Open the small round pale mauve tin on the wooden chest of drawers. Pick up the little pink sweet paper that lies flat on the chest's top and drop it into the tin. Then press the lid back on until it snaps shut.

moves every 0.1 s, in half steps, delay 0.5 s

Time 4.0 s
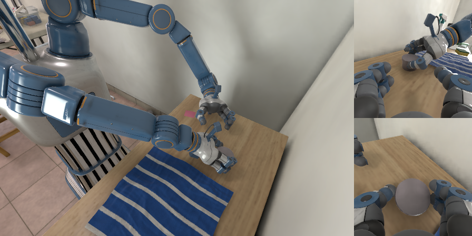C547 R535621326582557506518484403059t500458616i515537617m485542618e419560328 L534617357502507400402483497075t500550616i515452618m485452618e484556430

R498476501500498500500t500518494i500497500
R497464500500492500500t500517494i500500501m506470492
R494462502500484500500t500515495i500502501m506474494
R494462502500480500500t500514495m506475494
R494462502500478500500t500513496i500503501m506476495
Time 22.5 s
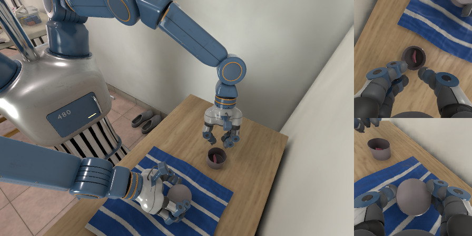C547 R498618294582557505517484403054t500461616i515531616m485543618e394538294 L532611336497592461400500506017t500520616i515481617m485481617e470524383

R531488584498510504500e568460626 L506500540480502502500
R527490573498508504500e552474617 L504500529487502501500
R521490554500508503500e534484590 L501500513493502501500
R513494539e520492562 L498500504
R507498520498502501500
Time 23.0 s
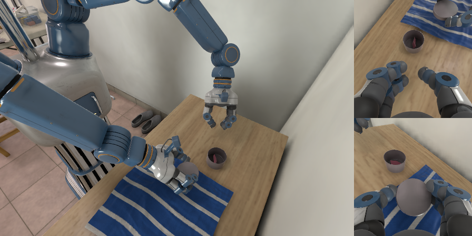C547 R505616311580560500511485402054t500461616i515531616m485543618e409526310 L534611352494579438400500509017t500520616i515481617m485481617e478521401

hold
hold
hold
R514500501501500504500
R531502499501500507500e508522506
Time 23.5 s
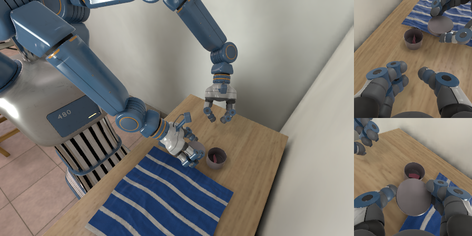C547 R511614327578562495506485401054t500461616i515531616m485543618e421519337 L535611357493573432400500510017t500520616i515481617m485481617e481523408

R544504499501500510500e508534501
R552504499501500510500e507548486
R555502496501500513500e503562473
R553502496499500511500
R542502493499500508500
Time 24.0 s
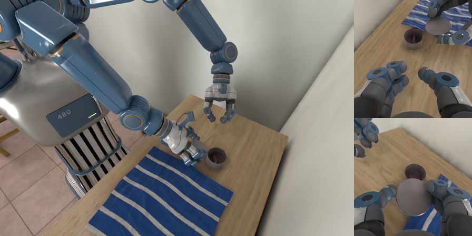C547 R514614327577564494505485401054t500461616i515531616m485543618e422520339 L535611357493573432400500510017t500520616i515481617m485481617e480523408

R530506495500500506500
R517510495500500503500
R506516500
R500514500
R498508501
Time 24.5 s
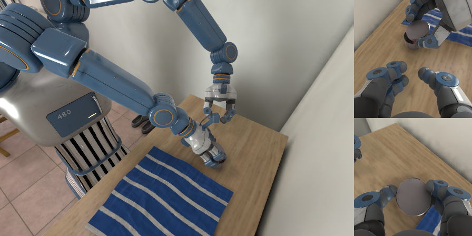C547 R528615327570572495507486401054t500461616i515531616m485543618e424535335 L535611357493573432400500510017t500520616i515481617m485481617e480522408

R497504503500500497500
R493504504500500494500
R491504502499500487500
R493506501498500480500
R494508500500500476500
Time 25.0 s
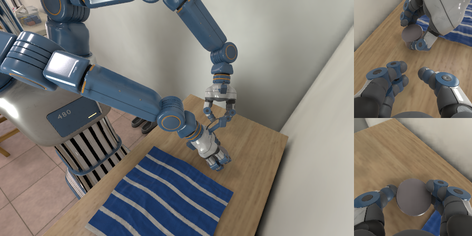C547 R531619326568573495508486401054t500461616i515531616m485543618e424547336 L535611357493573432400500510017t500520616i515481617m485481617e481523408

R496508501500500476500t500505499m501492499
R497504500500500484500t500502500m500497500
Rt500499500m499500500
R500502500i500502500m500501500
Rt500498500i500503500m500502500
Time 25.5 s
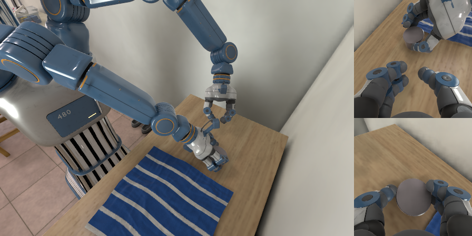C547 R529621326576565495506485401054t500461616i515531616m485543618e424542336 L535611357493573432400500510017t500520616i515481617m485481617e481523408

Rt500497500i500504500m500502500
Rt500493500i500508501m500506500
Rt500491500i500513501m500508500
Rt500493500i500512501m500505500
Rm500501500
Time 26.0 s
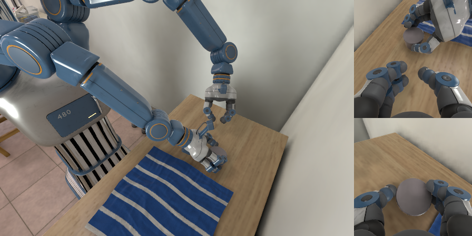C547 R529621326582557495505485401057t500459616i515532616m485545618e425542341 L535611357493573432400500510017t500520616i515481617m485481617e481523408

Rt500499499i500505500m500498499
Rm499497499
hold
Rm500499500
hold
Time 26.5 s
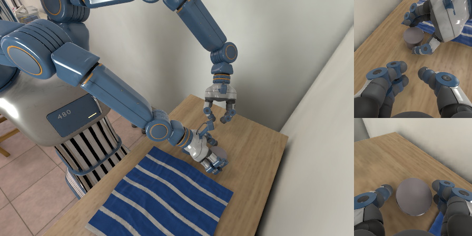C547 R529622326582558495505485401073t500451616i515544617m485551618e425542341 L535611357493573432400500510017t500520616i515481617m485481617e481523408

R497496500
R486486502
R470474500 L499498496
R453472483 L496496480502502496500
R439478463 L491496460502506490500
R430492444 L487494434501510486500
R428502433 L486492414502512485500
R428508427500500500500 L485492407503514482500
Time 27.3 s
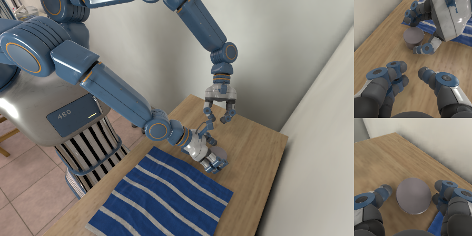C547 R528620326582558495505484401074t500451616i515547617m485548617e425539341 L535612357493573432400500510017t500520616i515481617m485481617e481523408

R429508429 L485494410503514482500
R436508436 L486500427502512485500
R445504444 L491510447501508489500
R457504458 L496524471500504494500
R471502470 L498534489
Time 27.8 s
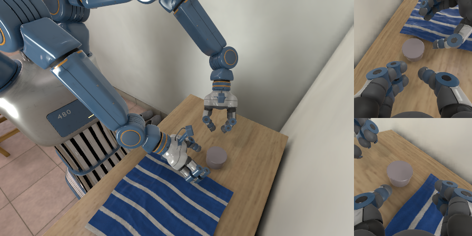C547 R510617313582557495504484401074t500451616i515547617m485548617e421523333 L532610341496575434402510518017t500520616i515481617m485481617e477522398

R484502485 L499532498
L498524501
L497524503m499500500
L498532504
L500540503m498501500
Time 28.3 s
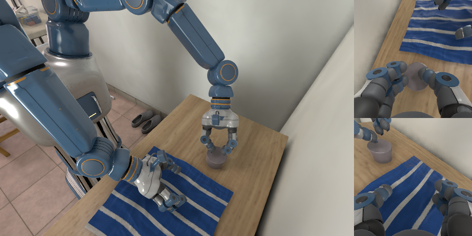C547 R496618298582557495504484401074t500451616i515547617m485548617e417521324 L530613325498576435406520526017t500520616i515481617m485481617e475527391

L500548503m497502500
L498548504t500503502
Lt500505503m495504500
L497544505t500508504
Lt500509505m492505500
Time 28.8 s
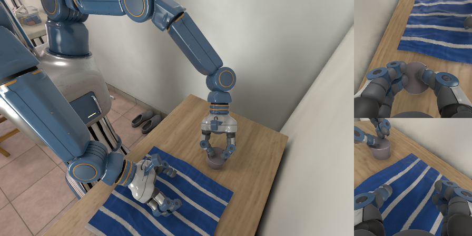C547 R493618297582557494504484401074t500451616i515547617m485548617e416521323 L530616325499575434406521526017t500519615i515481617m487479617e476531391

Lt500510505m491505499
Lt500511506m490505499
R507504496 Lt500512506
R509506495 Lt500514506m489505498
Lt500515506m488505498
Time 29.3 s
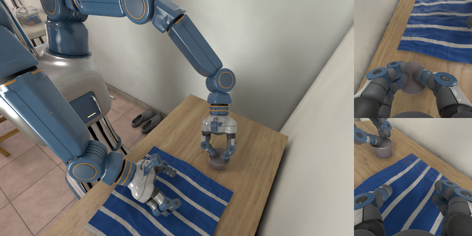C547 R493618297582557494504484401074t500451616i515547617m485548617e416521323 L530617325499575434406522525013t500515613i515481617m491479618e476532391

R506504498 Lt500516507m487506498
Lt500517507m486506498
Lt500518507m486506497
Lt500519507m485505497
L495536507m484505497
L497528505t500520507m484505497
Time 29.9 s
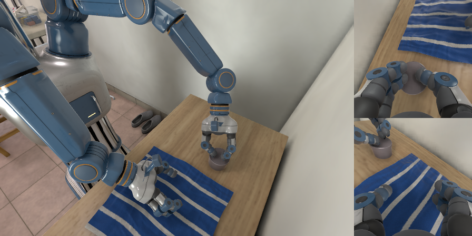C547 R494618296582557494504484401074t500451616i515547617m485548617e416522322 L530617325499575433406522526013t500516613i515481617m491480618e476533391

L497518505t500520507m484504497
L495510504504500502500t500520506m484502497
L497502503m487499499
L498494504t500513503m491497501
L497480505t500508501m495495502e495476497
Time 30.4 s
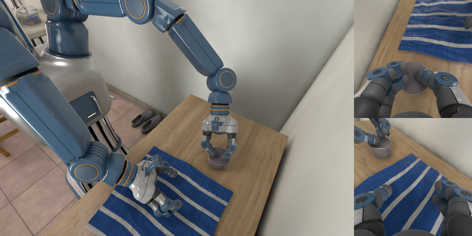C547 R494618296582557494504484401074t500451616i515547617m485548617e416522323 L531617325499575434406521526014t500518615i515481617m488482617e476532391

R500500500 L496462511i500498500m499493503e493460504
L499450535t500498497i500493500m508489503e497446521
L504452565t500498496i500489500m511486502
L509456577t500497496m511488501
L510464571
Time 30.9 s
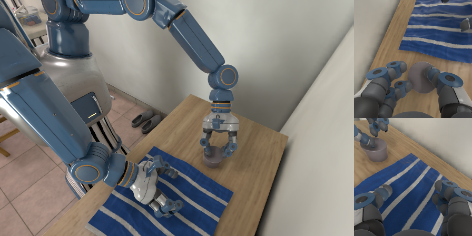C547 R494619296582557495504484401074t500451616i515547617m485548617e416522323 L531614326498576435406520526028t500534620i515481617m473486614e476529391

L506472556
L504480541
L503490521
L501498507
hold
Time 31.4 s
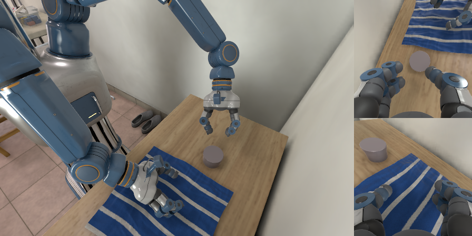C547 R494619296582557495504484401074t500451616i515547617m485548617e416522323 L532602339499576435406520526038t500533617i515472617m482472617e475516398

hold
hold
hold
hold
hold
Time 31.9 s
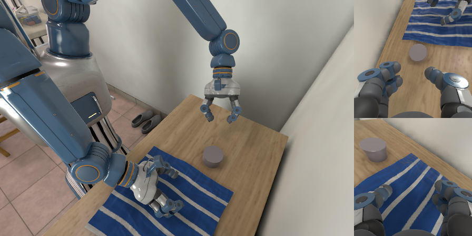C547 R494619296582557495504484401074t500451616i515547617m485548617e416522323 L533599346498576435406520526040t500532616i515470617m484469617e476511404

hold
hold
hold
hold
hold
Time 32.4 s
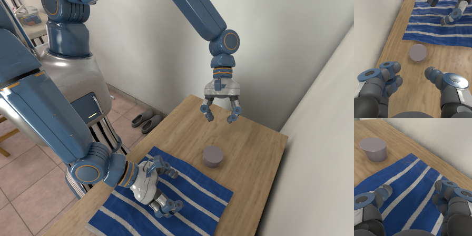C547 R494619296582557495504484401074t500451616i515547617m485548617e416522323 L533599346498576435406520526040t500532616i515470617m484469617e476511404

hold
hold
hold
hold
hold
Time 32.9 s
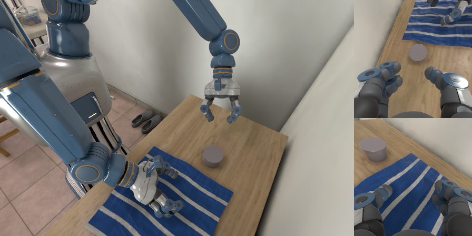C547 R494619296582557495504484401074t500451616i515547617m485548617e416522323 L533599346498576435406520526040t500532616i515470617m484469617e476511404

done
